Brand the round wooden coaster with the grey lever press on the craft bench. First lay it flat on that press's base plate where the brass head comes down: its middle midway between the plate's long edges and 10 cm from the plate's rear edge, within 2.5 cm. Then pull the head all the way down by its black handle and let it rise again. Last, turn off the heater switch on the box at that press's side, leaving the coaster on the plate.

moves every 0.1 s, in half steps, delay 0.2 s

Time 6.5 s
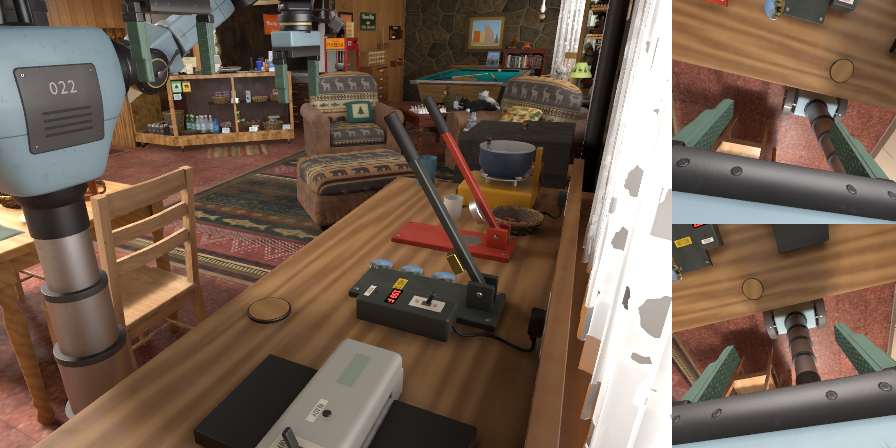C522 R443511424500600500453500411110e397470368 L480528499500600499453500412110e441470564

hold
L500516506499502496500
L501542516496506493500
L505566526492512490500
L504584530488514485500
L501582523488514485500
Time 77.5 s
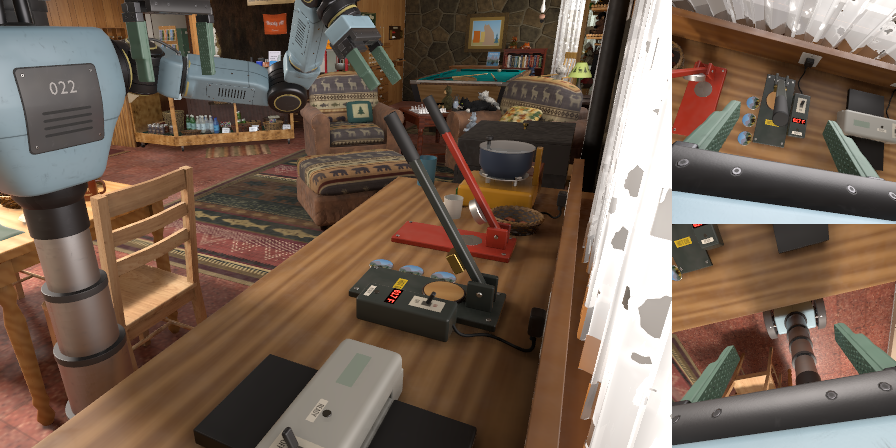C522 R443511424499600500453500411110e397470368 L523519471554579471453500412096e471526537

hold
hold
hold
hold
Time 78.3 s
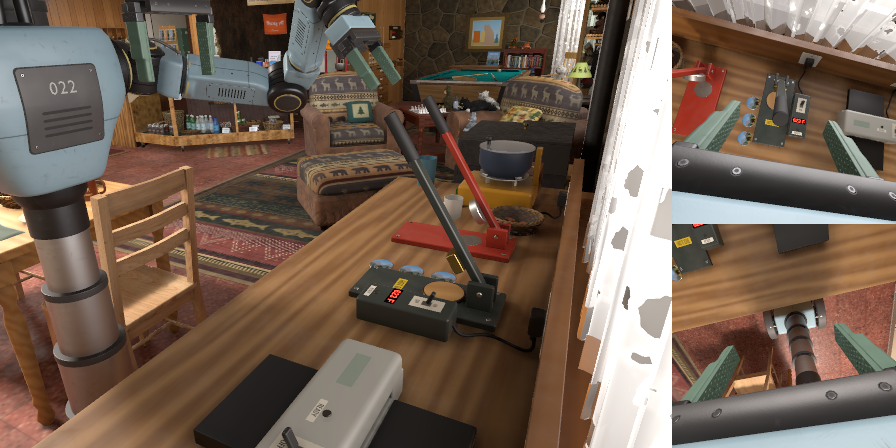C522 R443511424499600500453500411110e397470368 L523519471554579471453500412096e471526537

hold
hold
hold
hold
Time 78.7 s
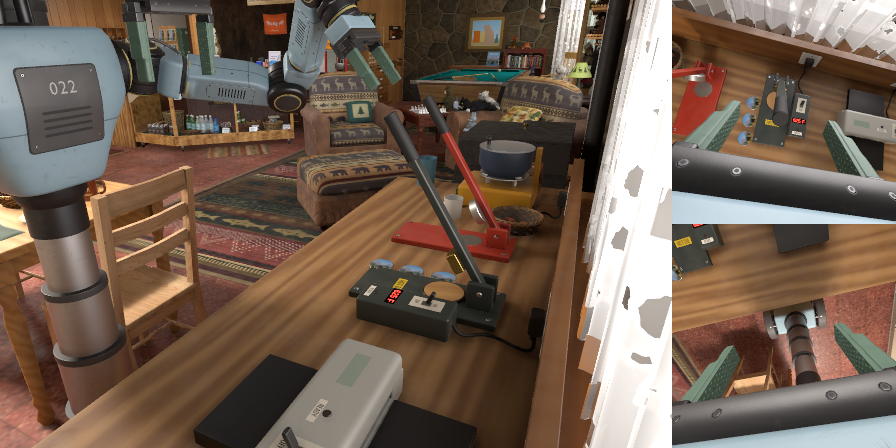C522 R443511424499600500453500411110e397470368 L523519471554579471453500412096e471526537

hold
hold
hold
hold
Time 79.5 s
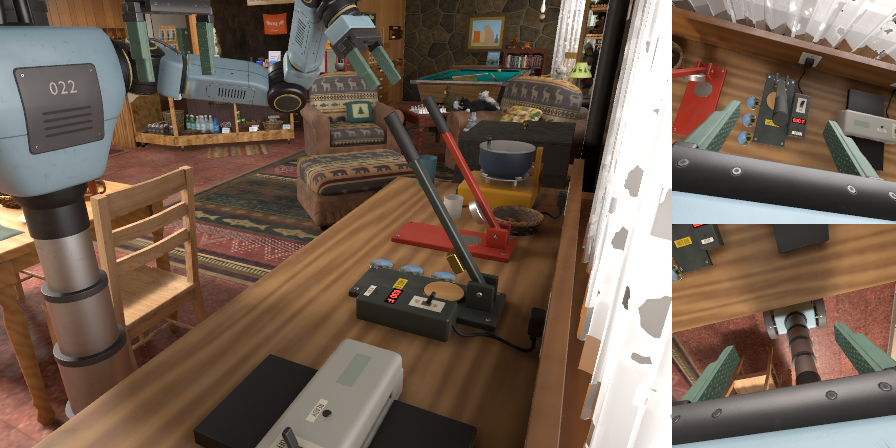C522 R443511424499600500453500411110e397470368 L523519471554579471453500412096e471526537

hold
hold
hold
hold
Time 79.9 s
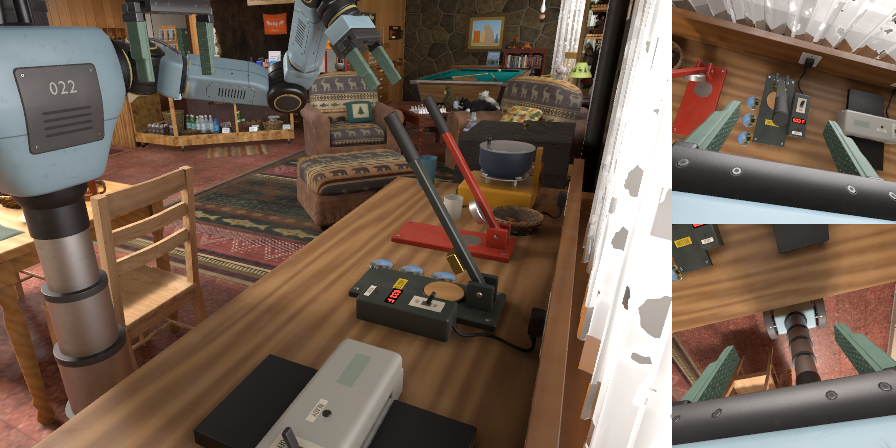C522 R443511424499600500453500411110e397470368 L523519471554579471453500412096e471526537

hold
hold
hold
hold
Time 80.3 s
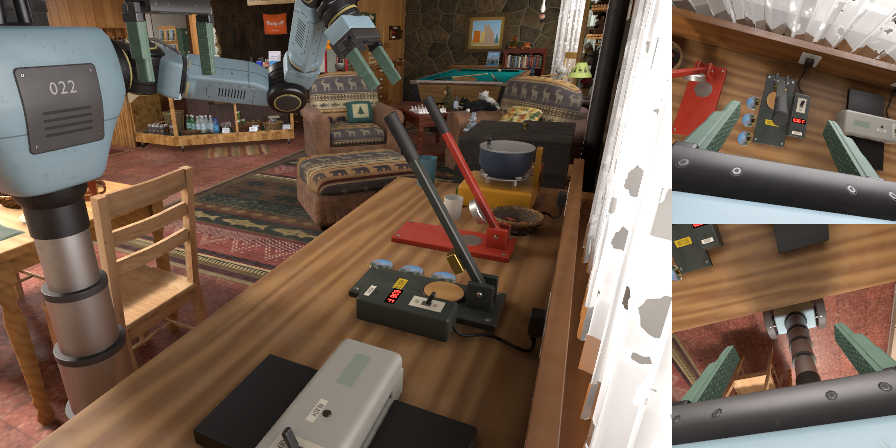C522 R443511424499600500453500411110e397470368 L523519471554579471453500412096e471526537

hold
hold
hold
hold
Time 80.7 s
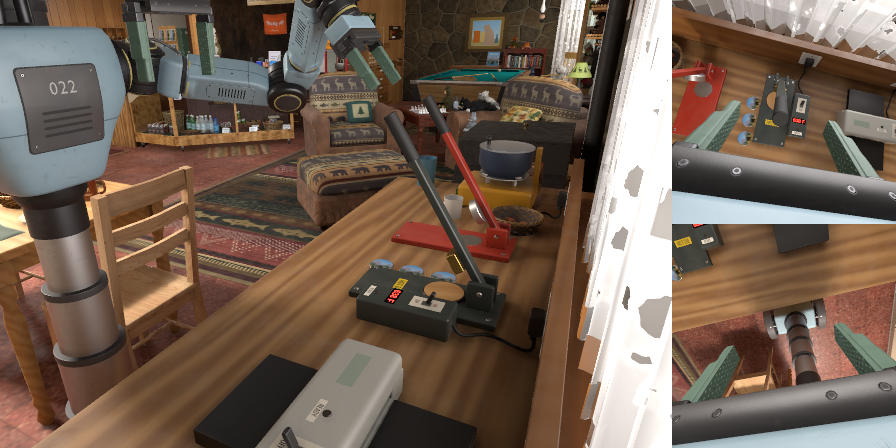C522 R443511424499600500453500411110e397470368 L523519471554579471453500412096e471526537

hold
hold
hold
hold
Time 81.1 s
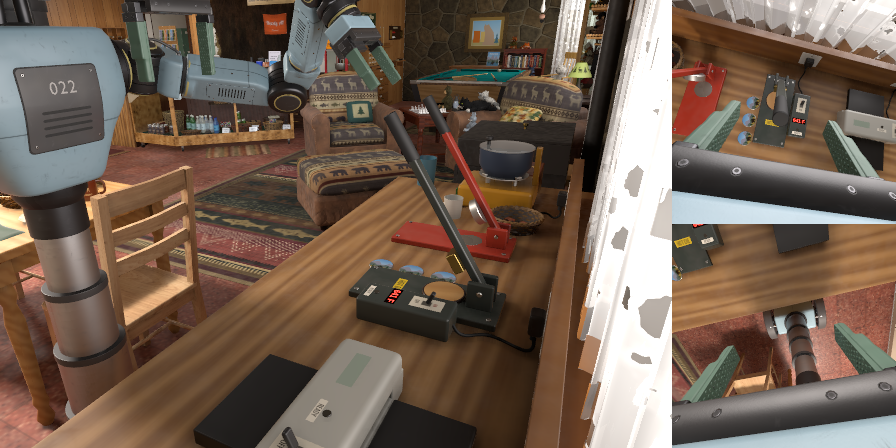C522 R443511424499600500453500411110e397470368 L523519471554579471453500412096e471526537

hold
hold
hold
hold
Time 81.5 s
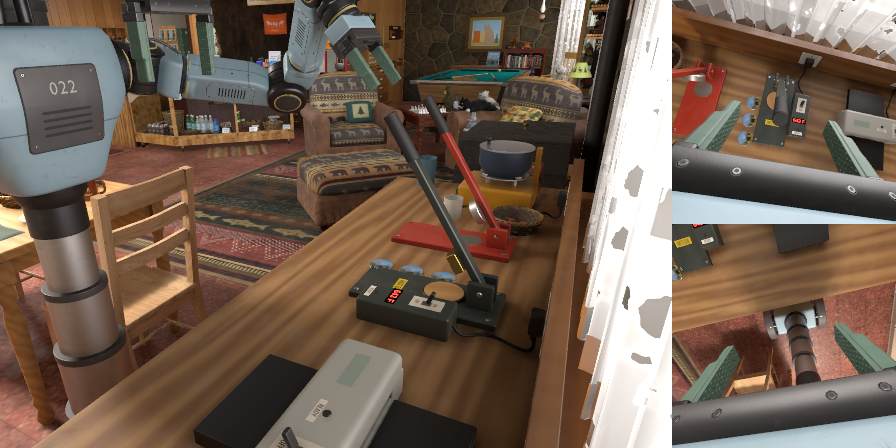C522 R443511424499600500453500411110e397470368 L523519471554579471453500412096e471526537

hold
hold
hold
hold
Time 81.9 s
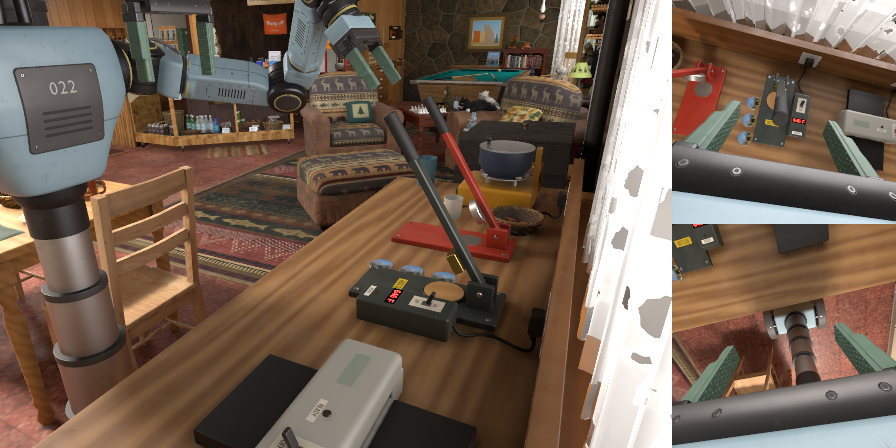C522 R443511424499600500453500411110e397470368 L523519471554579471453500412096e471526537

hold
hold
hold
hold
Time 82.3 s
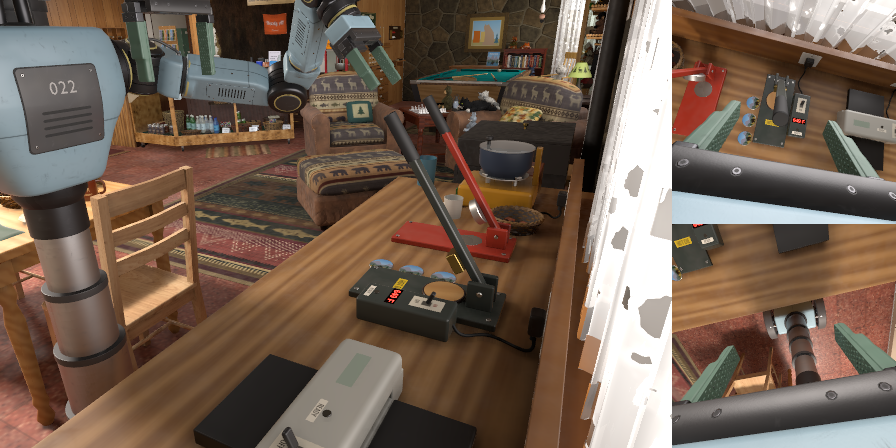C522 R443511424499600500454500411110e397470368 L523519471554579471453500412096e471526537

hold
hold
hold
hold
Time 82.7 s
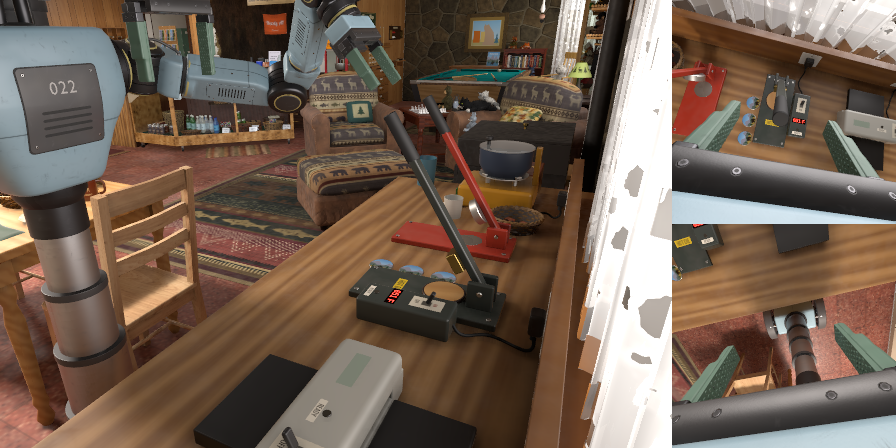C522 R443511424499600500453500411110e397470368 L523519471554579471453500412096e471526537

hold
hold
hold
hold
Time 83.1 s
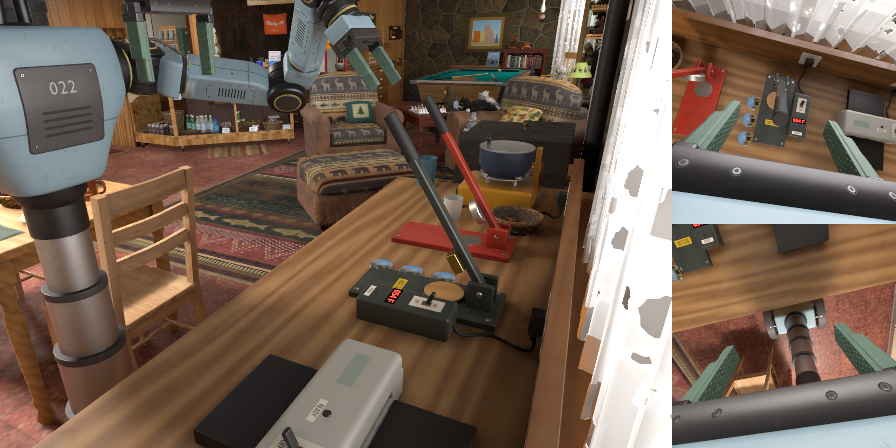C522 R443511424499600500453500411110e397470368 L523519471554579471453500412096e471526537

hold
hold
hold
hold
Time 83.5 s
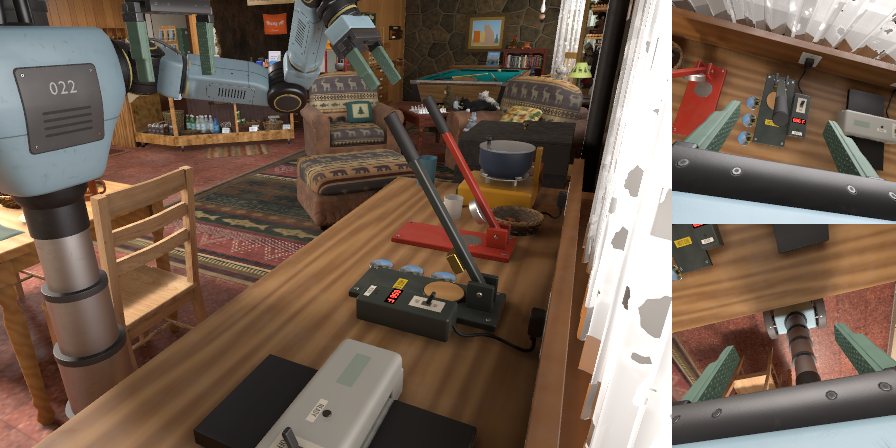C522 R443511424499600500453500411110e397470368 L523519471554579471453500412096e471526537

hold
hold
hold
hold
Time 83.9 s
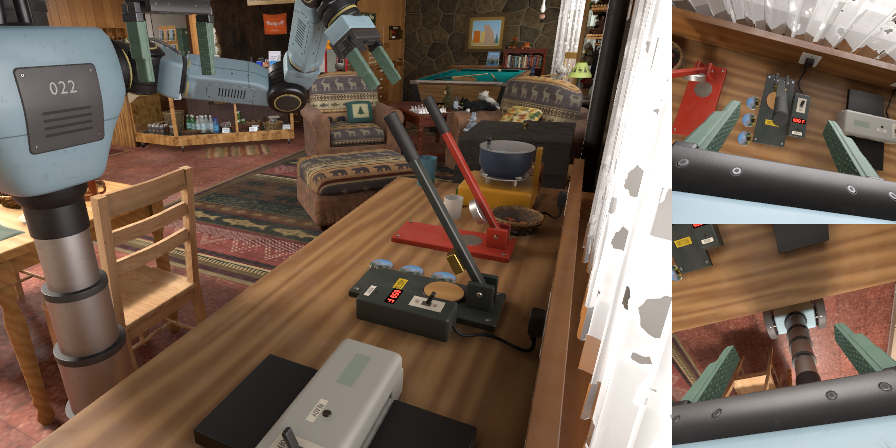C522 R443511424499600500453500411110e397470368 L523519471554579471453500412096e471526537

hold
hold
hold
hold
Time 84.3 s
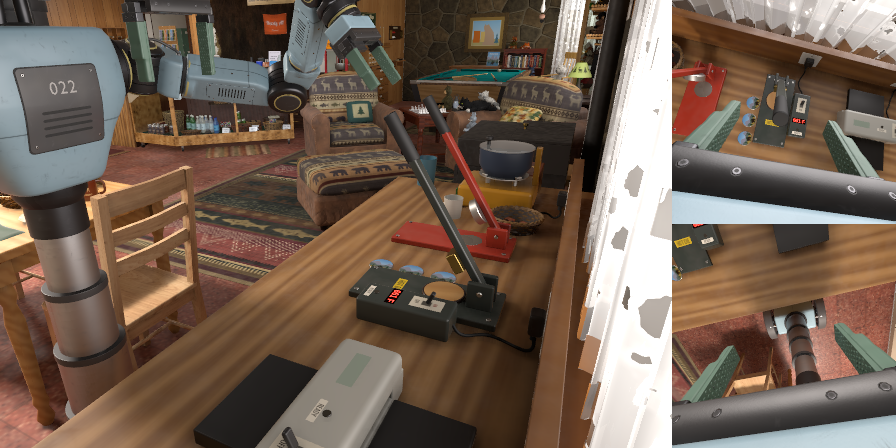C522 R443511424499600500454500411110e397470368 L523519471554579471453500412096e471526537

hold
hold
hold
hold
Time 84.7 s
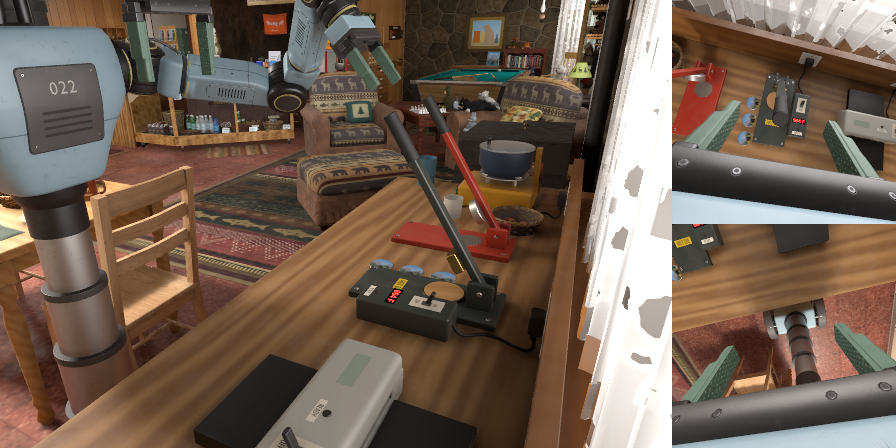C522 R443511424499600500453500411110e397470368 L523519471554579471453500412096e471526537

hold
hold
hold
hold
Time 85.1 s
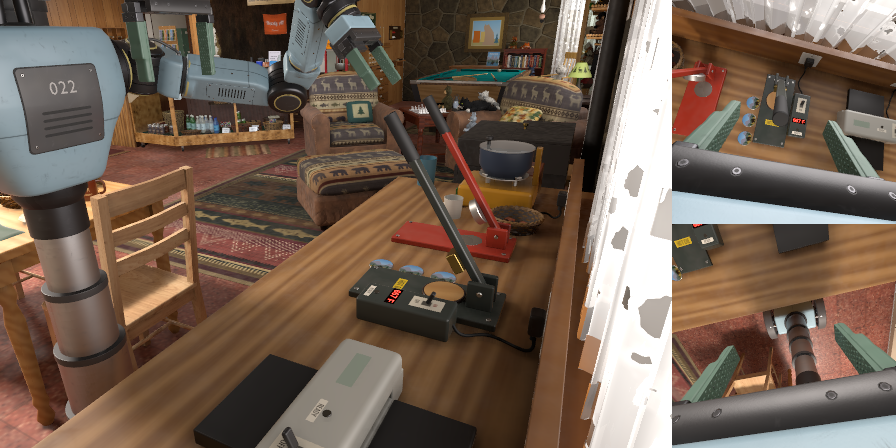C522 R443511424499600500453500411110e397470368 L523519471554579471453500412096e471526537

hold
hold
hold
hold
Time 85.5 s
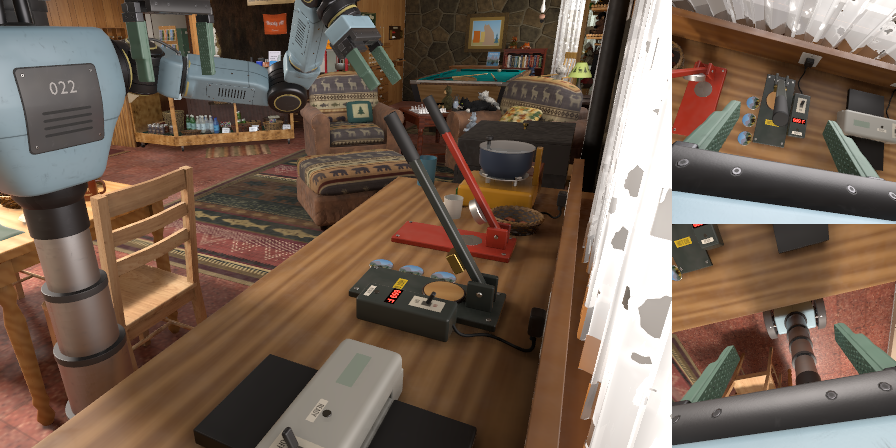C522 R443511424499600500453500411110e397470368 L523519471554579471453500412096e471526537

hold
hold
hold
hold
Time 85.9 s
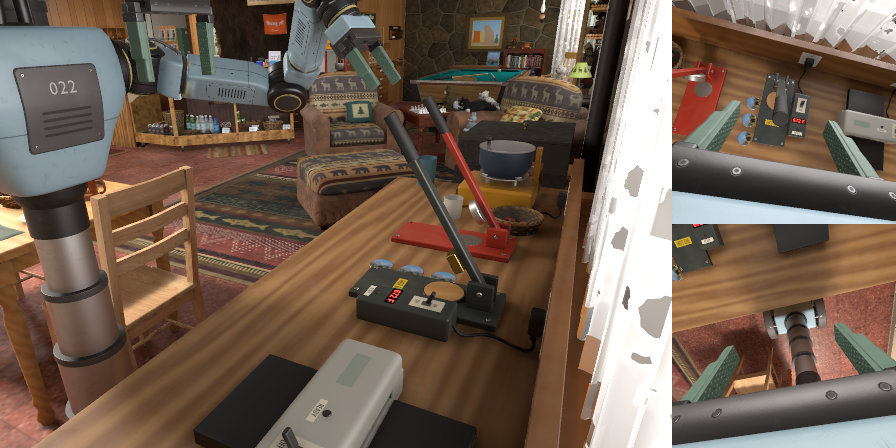C522 R443511424499600500453500411110e397470368 L523519471554579471453500412096e471526537

hold
hold
hold
hold
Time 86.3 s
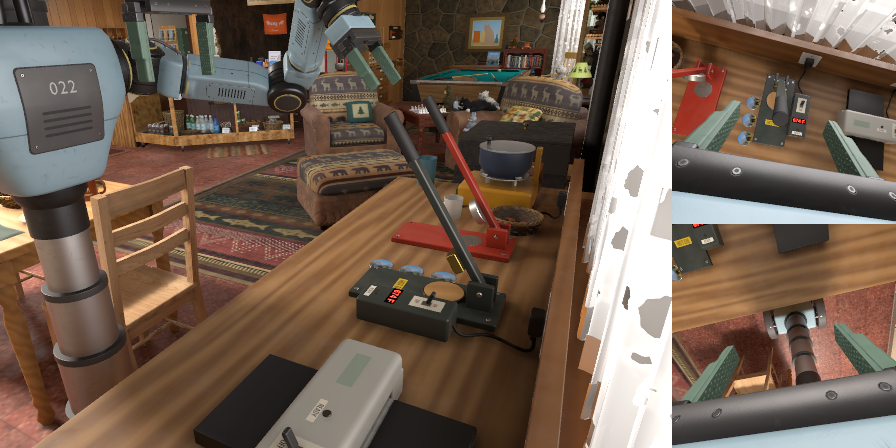C522 R443511424499600500453500411110e397470368 L523519471554579471453500412096e471526537

hold
hold
hold
hold
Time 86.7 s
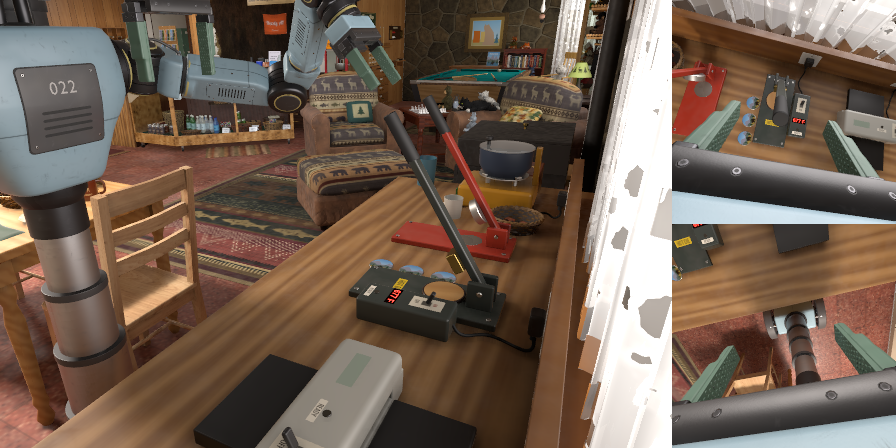C522 R443511424499600500453500411110e397470368 L523519471554579471453500412096e471526537

hold
hold
hold
hold
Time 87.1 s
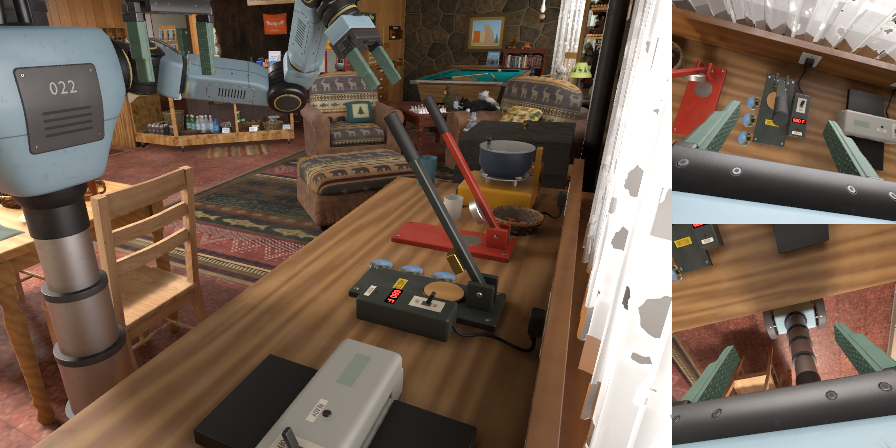C522 R443511424499600500453500411110e397470368 L523519471554579471453500412096e471526537

hold
hold
hold
hold
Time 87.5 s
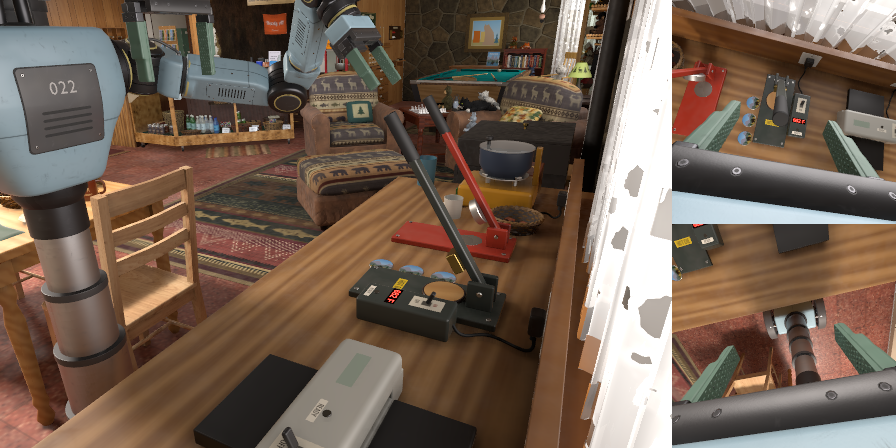C522 R443511424499600500453500411110e397470368 L523519471554579471453500412096e471526537

hold
hold
hold
hold
